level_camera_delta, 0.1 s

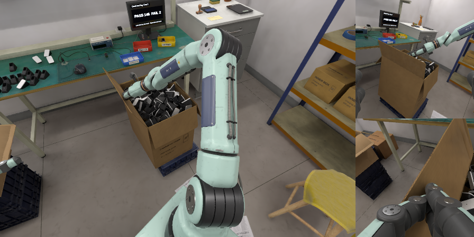R -293 653 736, -75 61 25, 50 27 83, 0, tips 0 19 174, 15 26 191, -15 27 192. L -528 468 266, 46 22 86, 87 -29 -39, 152, tips 0 92 177, 15 -91 178, -15 -91 178. Camera 1493, 0 75 66, 100 0 0

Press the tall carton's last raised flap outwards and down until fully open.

R468516481499502499500t500525479i500495499m500494500 L500500500
